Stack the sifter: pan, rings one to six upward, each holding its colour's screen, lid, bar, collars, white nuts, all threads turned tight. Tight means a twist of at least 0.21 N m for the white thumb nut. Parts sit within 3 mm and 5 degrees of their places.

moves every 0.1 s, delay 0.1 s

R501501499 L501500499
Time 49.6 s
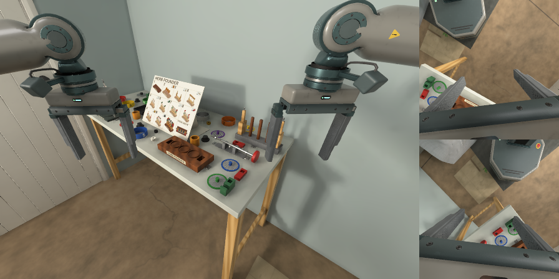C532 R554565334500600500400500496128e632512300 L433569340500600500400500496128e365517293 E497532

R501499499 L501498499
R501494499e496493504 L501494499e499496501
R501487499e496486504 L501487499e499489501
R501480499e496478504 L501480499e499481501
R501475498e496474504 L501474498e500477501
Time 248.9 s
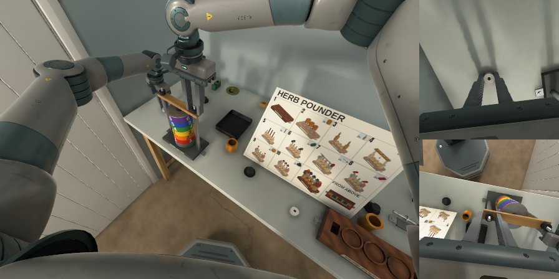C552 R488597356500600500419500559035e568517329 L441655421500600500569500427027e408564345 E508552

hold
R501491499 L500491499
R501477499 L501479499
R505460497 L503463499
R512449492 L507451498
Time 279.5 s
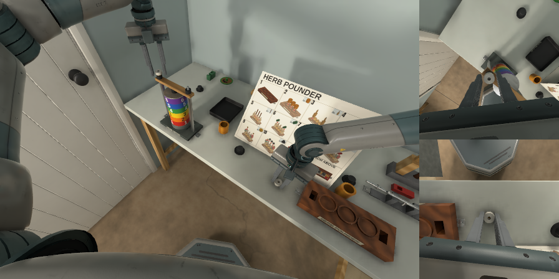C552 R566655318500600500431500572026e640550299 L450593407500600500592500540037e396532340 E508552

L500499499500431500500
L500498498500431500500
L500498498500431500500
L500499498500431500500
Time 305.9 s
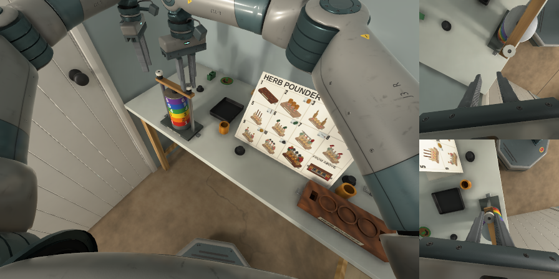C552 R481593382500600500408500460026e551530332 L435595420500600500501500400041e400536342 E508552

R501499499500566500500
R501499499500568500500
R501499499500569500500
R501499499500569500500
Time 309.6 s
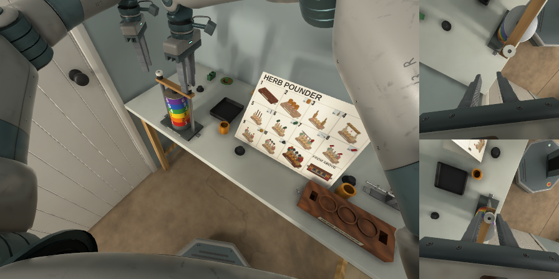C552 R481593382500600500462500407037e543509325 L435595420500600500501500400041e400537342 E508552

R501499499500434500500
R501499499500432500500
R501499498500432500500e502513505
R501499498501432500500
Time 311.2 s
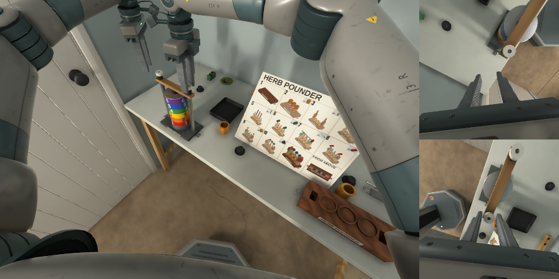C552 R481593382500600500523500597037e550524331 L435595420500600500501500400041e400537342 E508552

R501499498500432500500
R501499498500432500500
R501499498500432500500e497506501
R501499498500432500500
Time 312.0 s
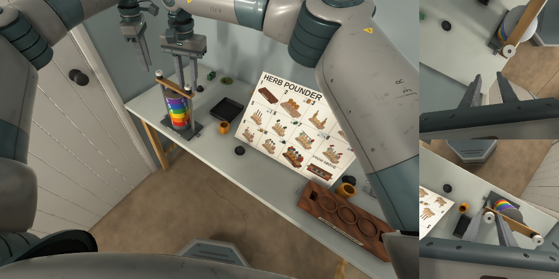C552 R481593382500600500401500513037e551529332 L435595420500600500501500400041e400536342 E508552

R501499499500433500500
R501499498500449500500
R501499498501471500487
hold
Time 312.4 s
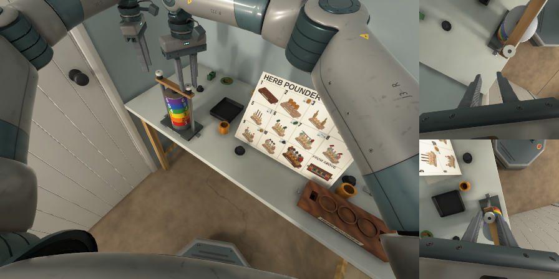C552 R481593382500600500418500443037e551531332 L435595420500600500501500400041e400536342 E508552

hold
R501499499500500500500
R501499499500501500500
R501499499500517500495
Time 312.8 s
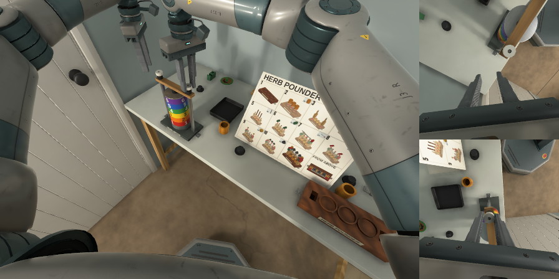C552 R481593382500600500420500440028e551531332 L435595420500600500501500400041e400536342 E508552

R501499499500540500500
R501499499500559500500
R501499498500567500500
R501499498500569500500
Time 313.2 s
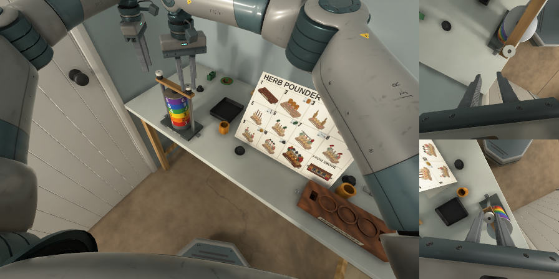C552 R481593382500600500400500495027e550530332 L435595420500600500501500400041e400536342 E508552

R501499498500569500500e496494498
R501499498500569500500
R501499499500569500500
R501499499500569500500
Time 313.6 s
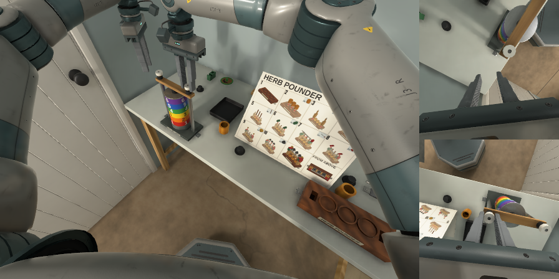C552 R481593382500600500430500571027e550527331 L435595420500600500501500400041e400536342 E508552

R501499499500569500500
R501499499500569500500
R501499499500569500500
R501499499500569500500
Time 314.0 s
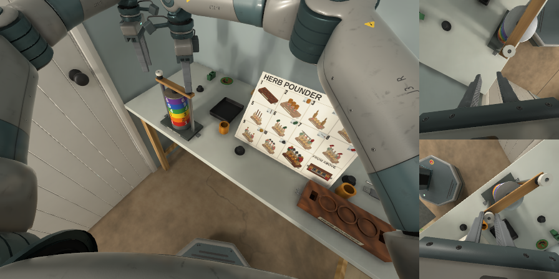C552 R481593382500600500507500600027e549525331 L435595420500600500501500400041e400536342 E508552

R501499499500569500500e494492497
R501499499500569500500
R501499499500569500500
R501499499501569500500
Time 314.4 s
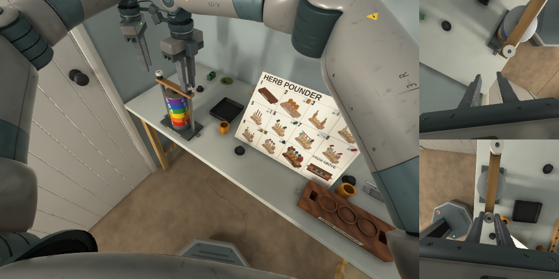C552 R481593382500600500579500561027e548521330 L435595420500600500501500400041e400537342 E508552

R501499499501569500500
R501499499501570500500
R501499499500571500500
R501499499500571500500
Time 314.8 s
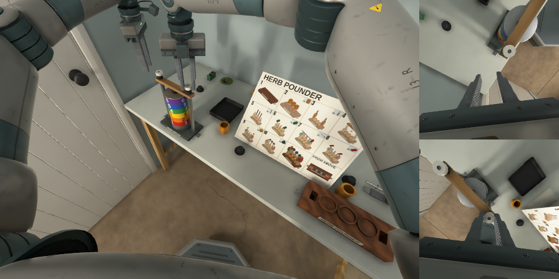C552 R481594382500600500598500480027e548518329 L435595420500600500501500400041e400537342 E508552

R501499499500572500500
R501499499500572500500e489490495
R501499499500573500500
R501499499500573500500
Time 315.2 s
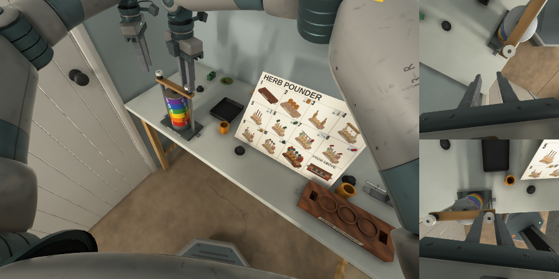C552 R481593382499600500546500411027e545513327 L435595420500600500501500400041e400536342 E508552

R501499499500573499500
R501499499500571499500
R501499499500552499500
R501499499500528500500
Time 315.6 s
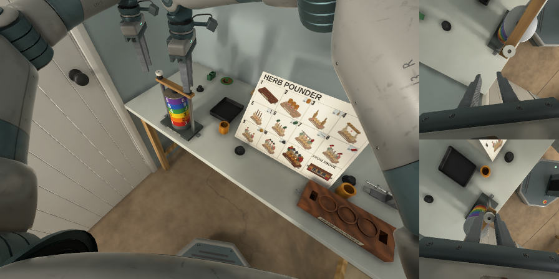C552 R481593383500600500466500406027e542509325 L435595420500600500501500400041e400536342 E508552

hold
hold
hold
R501499499501500500510
hold
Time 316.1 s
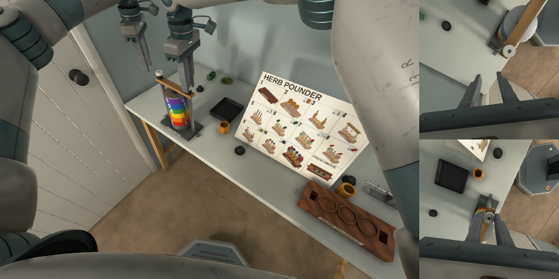C552 R481593382500600500458500409027e542509324 L435595420500600500501500400041e400536342 E508552

hold
hold
R501498498500498500500
R501499498500480500500
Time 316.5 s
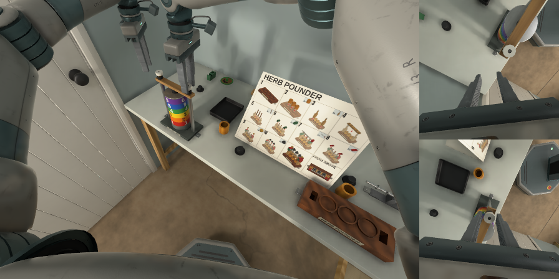C552 R481593383500600500458500409037e542508324 L435595420500600500501500400041e400536342 E508552

R501499498500456500500
R502500498500437500500
R502499498500430500500
R501499498500428500500
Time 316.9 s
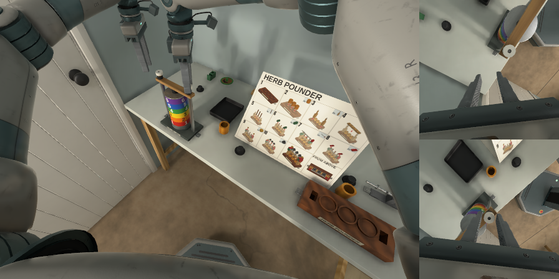C552 R481593382500600500521500402037e545512326 L435595420500600500501500400041e400536342 E508552

R501499498500428500500
R501499498500427500500
R501499499500428500500
R501499499500428500500
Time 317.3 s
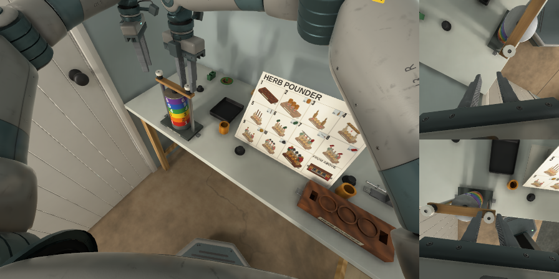C552 R481593382500600500589500455037e547517328 L435595420500600500501500400041e400536342 E508552

R501499499500430500500
R501499498500431500500e500511503
R501499498500431500500
R501499498500431500500
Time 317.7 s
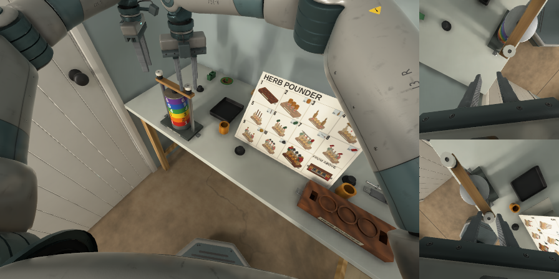C552 R481593382500600500593500538037e548520329 L435595420500600500501500400041e400536342 E508552

R501500499500431500500
R501499499500431500500
R501499499500431500500
R501499498500431500500
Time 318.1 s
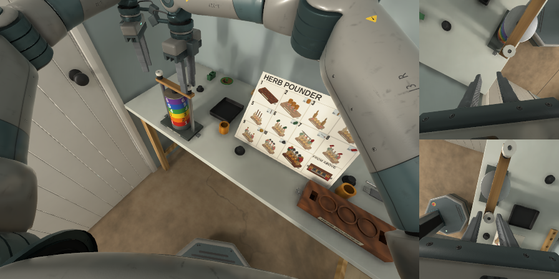C552 R481594382501600500532500595037e549524330 L435595420500600500501500400041e400536342 E508552

R501499498500431500500
R501499498500431500500
R501499498500431500500
R501499498500431500500
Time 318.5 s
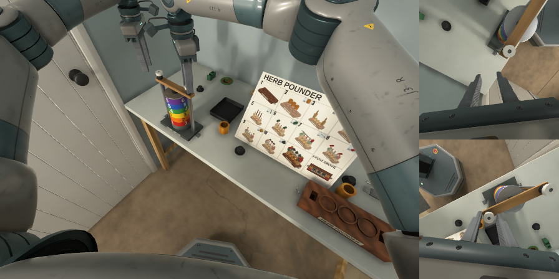C552 R481594382500600500451500587037e550527331 L435595420500600500501500400041e400536342 E508552

R501499498500431500500
R501499498500431500500
R501499499500431500500
R501499499500431500500
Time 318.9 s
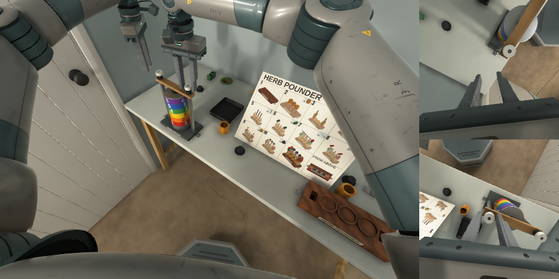C552 R481594382500600500402500520037e551529332 L435595420500600500501500400041e400536342 E508552

R501499499500431500500
R501499498500433500500e496503500
R501499498500452500500
R501499498500475500486
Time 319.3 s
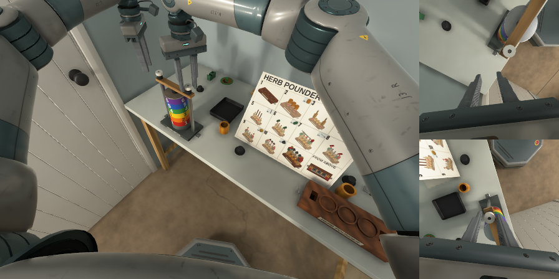C552 R481593382500600500416500445037e551530332 L435595420500600500501500400041e400536342 E508552

hold
hold
hold
R501499499501503500500
R501499499501521500496
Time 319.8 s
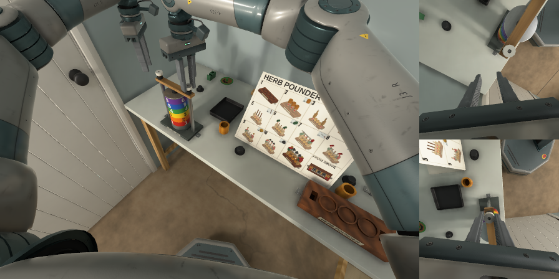C552 R481593382500600500420500440027e551530332 L435595420500600500501500400041e400536342 E508552

R501499499500544500500
R501499499500561500500
R501499499500568500500
R501499499500569500500
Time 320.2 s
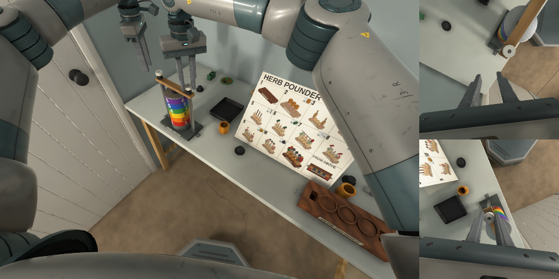C552 R481593382500600500401500488027e550529332 L435595420500600500501500400041e400536342 E508552

R501499499500569500500
R501499499500569500500
R501499499500569500500
R501499499500569500500
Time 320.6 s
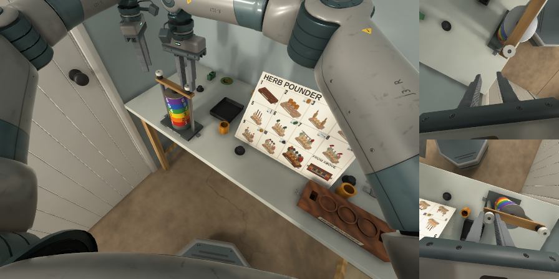C552 R481593382500600500426500567027e550527332 L435595420500600500501500400041e400536342 E508552

R501499499500569500500
R501499499500569500500
R501499499500569500500
R501499499500569500500e494492497
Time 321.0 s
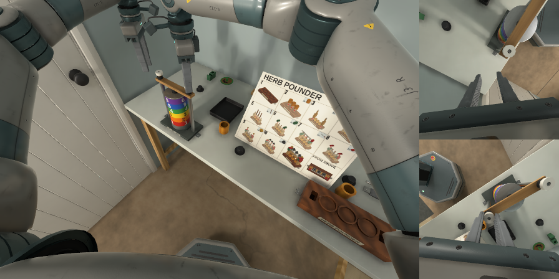C552 R481594382500600500501500600027e550525331 L435595420500600500501500400041e400536342 E508552

R501499499500570500500
R501499499500570500500
R501499499500569500500
R501499499501569500500
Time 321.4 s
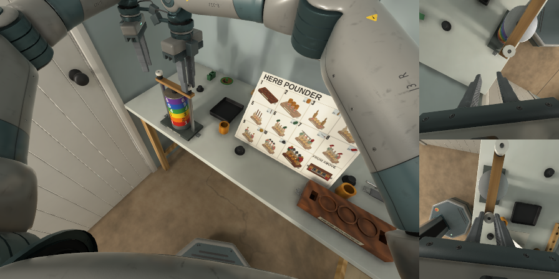C552 R481594382500600500576500565027e549521330 L435595420500600500501500400041e400536342 E508552

R501499499501569500500
R501499499500569500500
R501499499500570500500
R501499499500571500500
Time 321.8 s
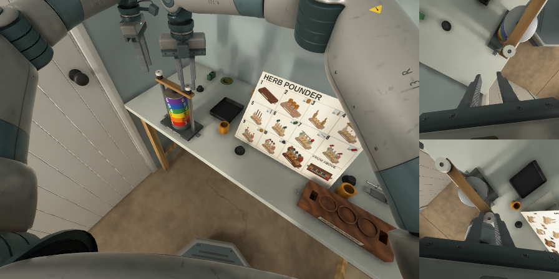C552 R481594382500600500599500486027e548518329 L435595420500600500501500400041e400536342 E508552

R501499499500572500500e490489495
R501499498500573499500
R501499498500573499500
R501499498500573499500
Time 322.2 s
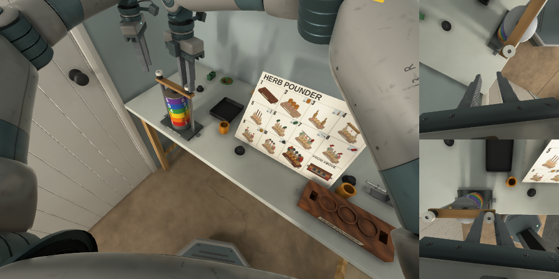C552 R481594383500600500552500415027e545513327 L435595420500600500501500400041e400536342 E508552

R501499499500572500500
R501499499500568500500
R501499499500548500500
hold
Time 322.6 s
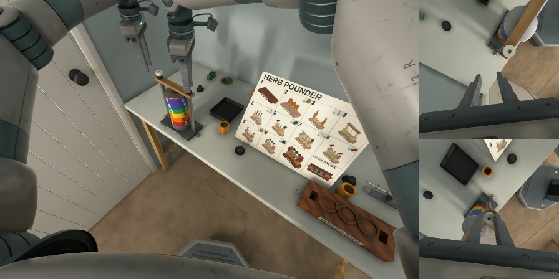C552 R481594382500600500470500405027e543509325 L435595420500600500501500400041e400536342 E508552

hold
hold
hold
R501499499501500500511
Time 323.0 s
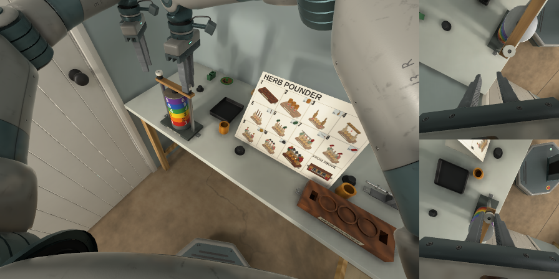C552 R481594382500600500458500409027e542509325 L435595420500600500501500400041e400536342 E508552

hold
hold
hold
R501499498500487500500
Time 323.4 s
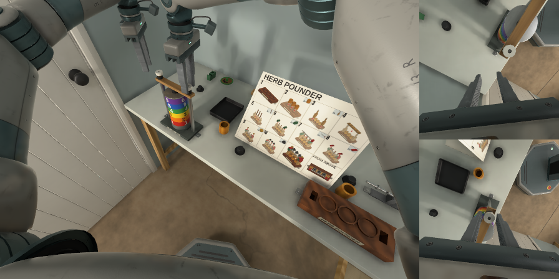C552 R481594382500600500458500409038e542509324 L435595420500600500501500400041e400536342 E508552

R501499498500463500500
R501499498500442500500
R502499498500431500500
R501499498500428500500
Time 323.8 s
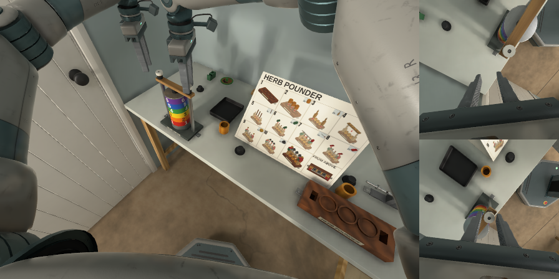C552 R481594382500600500504500400038e545512326 L435595420500600500501500400041e400536342 E508552

R501499498500428500500
R501499499500428500500
R501499499500428500500
R501500499500428500500
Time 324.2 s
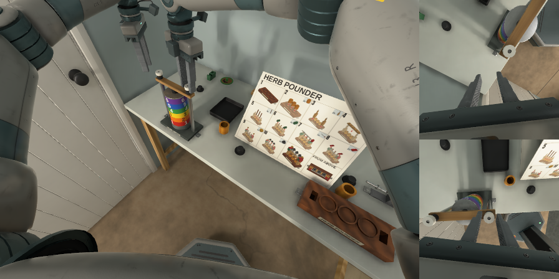C552 R481594382500600500580500440038e547517328 L435595420500600500501500400041e400536342 E508552

R501499498500429500500
R501499498500430500500
R501499498501431500500
R501499498500431500500
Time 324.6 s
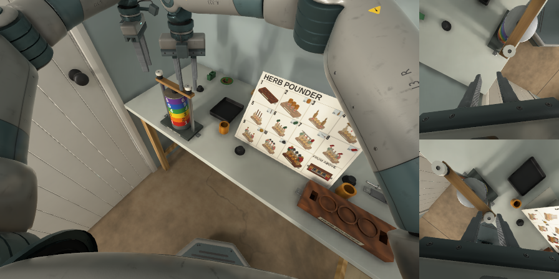C552 R481593382500600500598500522038e549521330 L435595420500600500501500400041e400536342 E508552

R501499499500431500500e499510502
R501499499500431500500
R501499498500431500500
R501499498500431500500
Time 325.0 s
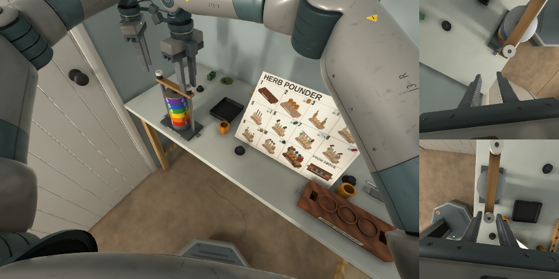C552 R481594382500600500548500588038e549524330 L435595420500600500501500400041e400536342 E508552

R501499498500431500500
R501499499500431500500
R501499498500431500500
R501499499500431500500
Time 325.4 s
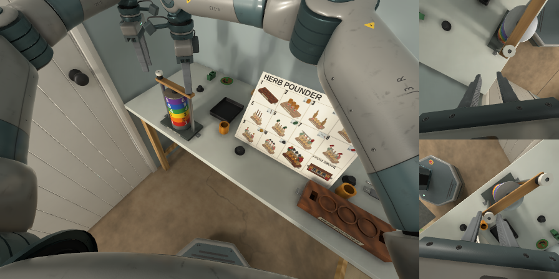C552 R481594382500600500466500594038e550527331 L435595420500600500501500400041e400536342 E508552

R501499498500431500500
R501500498500431500500
R501499498500431500500
R501499499500431500500
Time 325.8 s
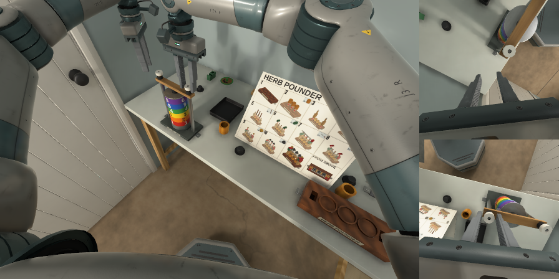C552 R481594382500600500407500536038e551530332 L435595420500600500501500400041e400536342 E508552

R501499499500431500500
R501499498500431500500
R501499498500445500500
R501499498501468500484
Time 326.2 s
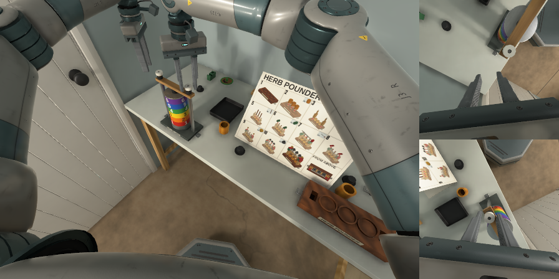C552 R481594382500600500411499455038e551532332 L435595420500600500501500400041e400536342 E508552

hold
hold
hold
R501499499500501499494
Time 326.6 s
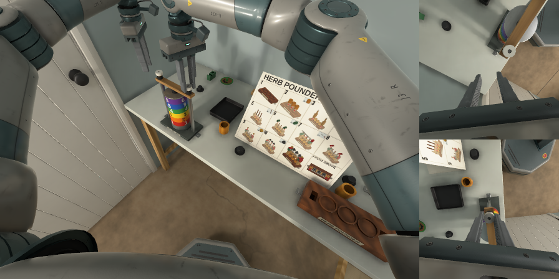C552 R481594382500600500420500439027e551532332 L435595420500600500501500400041e400536342 E508552

R501499499500515500500
R501499499500538500500e495496499
R501499499500557500500
R501499498500566500500
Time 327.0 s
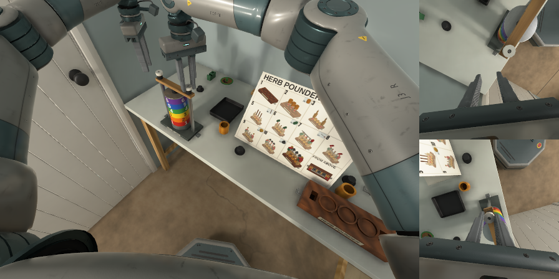C552 R481594382500600500404500472026e550530332 L435595420500600500501500400041e400537342 E508552

R501499498500568500500
R501499498500569500500
R501499498500569500500
R501499498500569500500
